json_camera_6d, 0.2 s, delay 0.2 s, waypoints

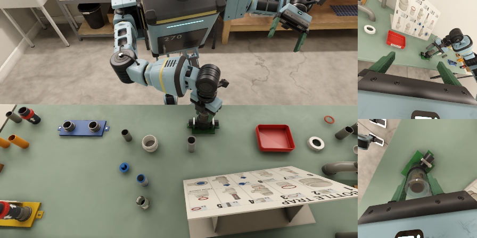R 104 -16 767, 6 53 85, 76 53 -38, 49. L 402 -296 716, -40 92 -3, -90 -40 -16, 110. Base. Camera 738, -5 -53 -85
{"right": {"position": [0.104, -0.016, 0.767], "rotation": [0.650, -0.663, 0.371, 0.758, 0.530, -0.380], "gripper": 0.049}, "left": {"position": [0.402, -0.296, 0.716], "rotation": [0.159, 0.033, -0.987, -0.904, -0.397, -0.159], "gripper": 0.110}, "base": [0.000, 0.000, 0.000]}

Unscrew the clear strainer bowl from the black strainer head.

{"right": {"position": [0.104, -0.016, 0.768], "rotation": [0.607, -0.692, 0.392, 0.793, 0.492, -0.359], "gripper": 0.037}, "left": {"position": [0.402, -0.296, 0.716], "rotation": [0.159, 0.033, -0.987, -0.904, -0.397, -0.159], "gripper": 0.110}, "base": [0.000, 0.000, 0.000]}
